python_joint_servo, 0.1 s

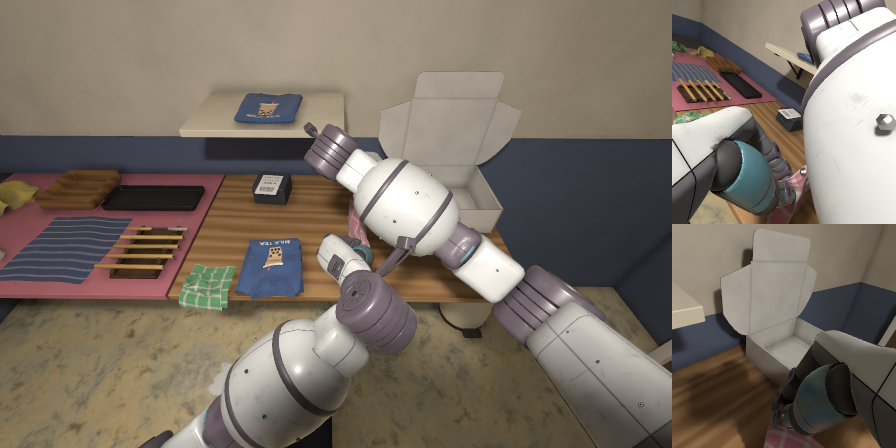R joints 69 18 -53 94 6 -107 110, 824 -57 1021, 37 14 -92, 46 -88 5, 0, tips 21 48 155, 30 62 155, 6 63 156. L joints 37 12 -52 128 149 101 -62, 599 -52 1023, 68 -41 -61, -52 -86 0, 0, tips 21 -49 154, 30 -64 155, 6 -59 154. Torso joints 524. Base. Head 0 43. Camera 166 0 1503, 73 0 -68, 0 -100 0
right.servo_j([1.207, 0.313, -0.933, 1.641, 0.097, -1.875, 1.920])
right.gripper.move(0.000)
right.move_thumb(0.021, 0.048, 0.155)
right.move_index(0.030, 0.062, 0.155)
right.move_middle(0.006, 0.063, 0.156)
left.servo_j([0.646, 0.212, -0.912, 2.228, 2.594, 1.757, -1.077])
left.gripper.move(0.000)
left.move_thumb(0.021, -0.049, 0.154)
left.move_index(0.030, -0.064, 0.155)
left.move_middle(0.006, -0.059, 0.154)
torso.move(0.524)
base.move(0.000, 0.000, 0.000)
head.move(-0.001, 0.752)

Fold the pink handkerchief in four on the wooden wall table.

right.servo_j([1.211, 0.271, -0.949, 1.601, 0.092, -1.873, 1.926])
right.move_thumb(0.023, 0.069, 0.148)
right.move_index(0.029, 0.053, 0.151)
right.move_middle(0.006, 0.056, 0.153)
left.servo_j([0.569, 0.227, -0.843, 2.248, 2.576, 1.687, -1.125])
left.move_thumb(0.023, -0.066, 0.148)
left.move_index(0.029, -0.051, 0.150)
left.move_middle(0.007, -0.055, 0.152)
head.move(-0.003, 0.752)
